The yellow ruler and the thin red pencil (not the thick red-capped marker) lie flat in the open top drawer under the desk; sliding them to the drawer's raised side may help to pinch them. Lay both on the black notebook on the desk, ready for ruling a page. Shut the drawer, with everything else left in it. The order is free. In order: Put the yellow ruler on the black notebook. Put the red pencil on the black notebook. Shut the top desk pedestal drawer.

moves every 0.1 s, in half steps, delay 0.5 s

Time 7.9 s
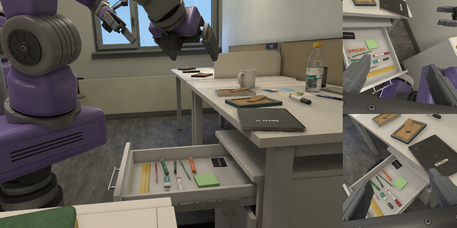C515 R518506400539556573587503451094e446417364 L460486495556559441459459419094e378428478

hold
R501508508498498502500
R501520522494496503500
R499534538489494507500
R496548550485490510500
R489560557480486514500
R485570561476484515460
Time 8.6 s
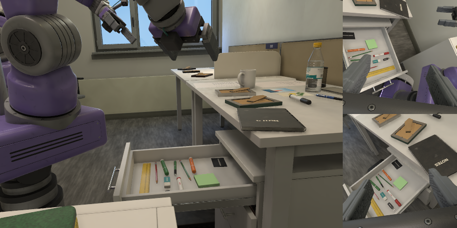C515 R518507401538557573588503452094e446417363 L459486495556559441459459419094e378428478

R476576562474482515460
R471580559474480515464
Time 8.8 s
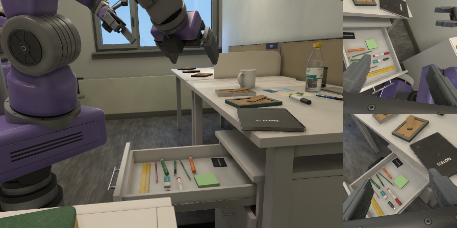C515 R518510405535560572589503454094e449417363 L459486495556559442459459419094e378428478

R465582554476478515500
R464584552478478514500
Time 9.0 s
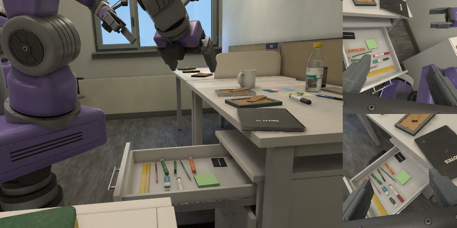C515 R517517411528567569591505458094e455418363 L459486495556559442459459419094e378428478

R460584550482480512500
R454582547485480508500
